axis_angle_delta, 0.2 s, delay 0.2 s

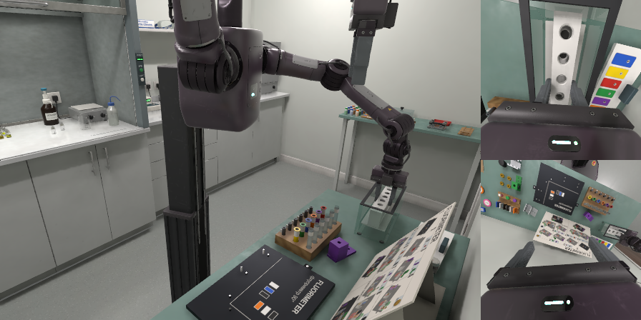R 392 -267 586, 0 0 -100, 0 100 0, 110. L 590 193 104, -1 0 -100, 94 -35 -1, 36. Base. Camera 348 -857 639, -26 89 -38, 96 29 2

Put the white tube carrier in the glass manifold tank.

right position: -0.1 0.0 0.0; rotation: -0.06 -0.99 -0.10 0.1
left position: 0.0 0.0 -3.2; rotation: 0.58 0.73 -0.35 0.1; gripper: 5.0
base: 0.0 0.0 0.0
